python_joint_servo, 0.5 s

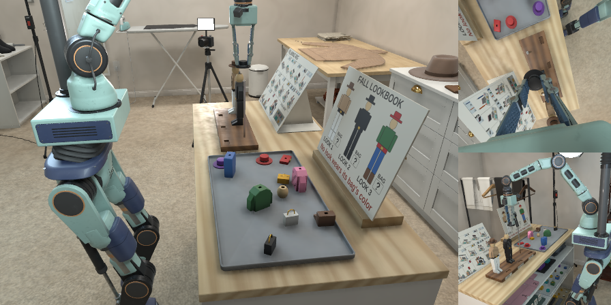R joints -20 31 12 81 -7 69 128, 514 260 311, 0 0 -100, -100 9 0, 30. Torso joints 418. Base. Camera 319 -1039 586, 9 89 -45, 99 -11 -2
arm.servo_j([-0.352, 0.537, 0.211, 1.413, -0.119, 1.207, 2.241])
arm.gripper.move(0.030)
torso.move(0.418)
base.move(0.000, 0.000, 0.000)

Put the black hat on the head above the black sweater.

arm.servo_j([-0.465, 0.644, 0.222, 1.284, -0.143, 1.223, 2.287])
arm.gripper.move(0.024)
